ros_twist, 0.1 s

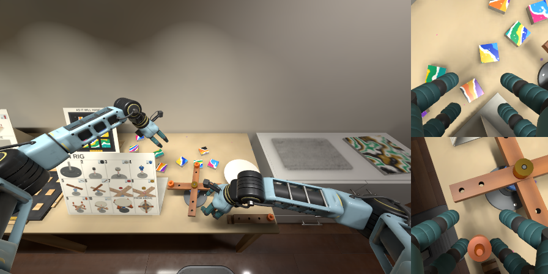R 343 -18 164, 16 44 -88, 94 -34 0, 40, tips 19 -28 131, 19 28 131, -19 19 134, -19 -19 134. L 611 221 233, 24 -24 -94, -71 -71 0, 42, tips 19 29 131, 19 -29 131, -19 -28 131, -19 28 131. Base. Head 0 43. Camera 137 0 697, 73 0 -68, 0 -100 0

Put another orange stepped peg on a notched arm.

right_twist: {linear: {x: 0.002, y: 0.184, z: -0.030}, angular: {x: 0.02, y: -0.01, z: 0.09}}
right_gripper: {position: 0.040}
right_thumb: {thumb_x: 0.000, thumb_y: 0.000, thumb_z: 0.000}
right_index: {index_x: 0.000, index_y: 0.000, index_z: 0.000}
right_middle: {middle_x: 0.000, middle_y: 0.000, middle_z: 0.000}
right_ring: {ring_x: 0.000, ring_y: 0.000, ring_z: 0.000}
left_twist: {linear: {x: 0.000, y: 0.000, z: 0.000}, angular: {x: 0.00, y: 0.00, z: 0.00}}
left_gripper: {position: 0.042}
left_thumb: {thumb_x: 0.000, thumb_y: 0.000, thumb_z: 0.000}
left_index: {index_x: 0.000, index_y: 0.000, index_z: 0.000}
left_middle: {middle_x: 0.000, middle_y: 0.000, middle_z: 0.000}
left_ring: {ring_x: 0.000, ring_y: 0.000, ring_z: 0.000}
cmd_vel: {linear: {x: 0.000, y: 0.000}, angular: {z: 0.00}}
head: {pan: 0.00, tilt: 0.00}
